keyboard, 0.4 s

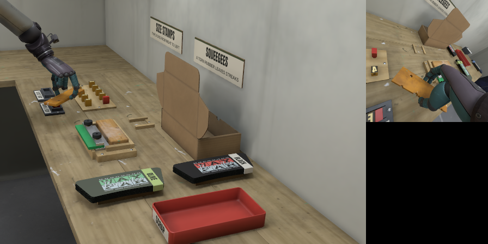R -386 529 1543, 2 100 0, 94 -2 -34, 43, tips 14 15 124, 24 73 125, 7 73 125, -10 42 56, -22 41 52. Base. Camera 631, 1 37 93, 100 -4 0

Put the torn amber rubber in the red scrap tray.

> r14 x15 ring 0 2 -1
